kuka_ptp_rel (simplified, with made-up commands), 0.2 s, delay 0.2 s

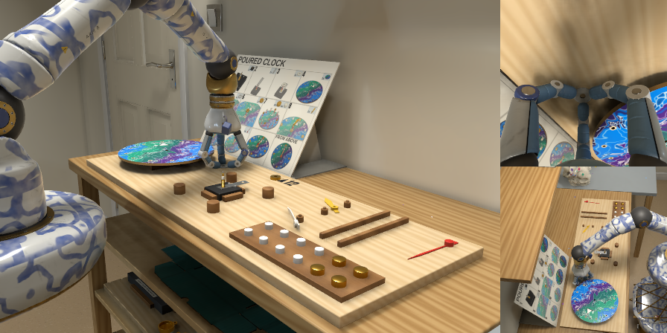R joints -14 48 7 78 -6 55 -100, 588 173 16, -1 0 -100, -54 84 0, 22, tips 0 -20 132, 16 9 132, -16 9 132. Torso joints 490. Base. Camera -53 -805 355, 57 77 -28, 80 -60 -1

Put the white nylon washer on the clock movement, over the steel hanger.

PTP_REL {A1 0.26, A2 -1.62, A3 0.24, A4 -0.15, A5 0.09, A6 1.79, A7 -0.16}
GRIP(6.7)
